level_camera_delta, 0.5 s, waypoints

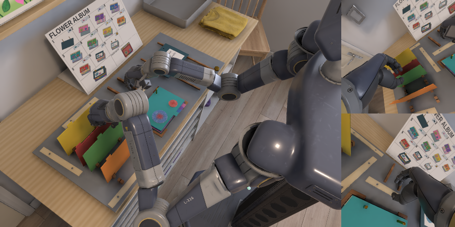R -91 868 708, 0 100 0, -85 0 53, 30, tips 16 25 124, 24 69 126, 7 69 125, -10 41 66, -22 39 59. L -148 724 443, 0 100 0, 85 0 -53, 16, tips 15 -31 124, 24 -62 126, 6 -62 126, -10 -40 66, -21 -39 60. Base. Camera 941, 6 83 56, 100 -7 0

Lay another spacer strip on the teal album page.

R501544500500500500501t500500500m500500500r500500500l501500499 L500500500500500500501t500500500r500500500l500500500 B500500500
